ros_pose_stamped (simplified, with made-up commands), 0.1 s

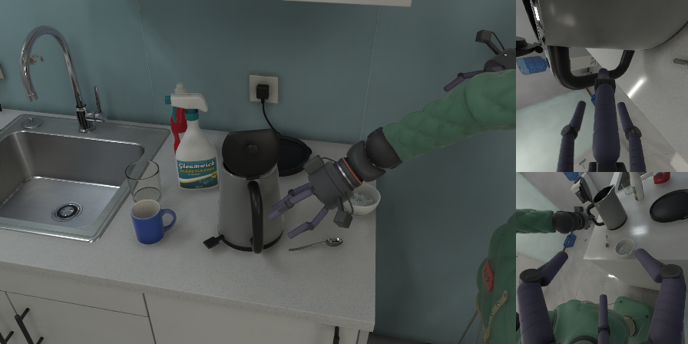R 289 -240 282, 75 52 -41, 55 -83 -7, 102. L 635 71 142, 74 32 -59, -29 -63 -72, 63. Camera 527 748 772, 18 -78 -60, -98 -22 -1
right_pose: {position: {x: 0.2891, y: -0.2396, z: 0.2822}, orientation: {x: -0.809, y: -0.223, z: -0.512, w: 0.181}}
right_gripper: {position: 0.1019}
left_pose: {position: {x: 0.6350, y: 0.0710, z: 0.1423}, orientation: {x: -0.840, y: 0.296, z: -0.335, w: 0.308}}
left_gripper: {position: 0.0630}

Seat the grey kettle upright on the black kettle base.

right_pose: {position: {x: 0.2893, y: -0.2396, z: 0.2821}, orientation: {x: -0.809, y: -0.223, z: -0.512, w: 0.181}}
right_gripper: {position: 0.1020}
left_pose: {position: {x: 0.6630, y: 0.0834, z: 0.1203}, orientation: {x: -0.839, y: 0.296, z: -0.335, w: 0.308}}
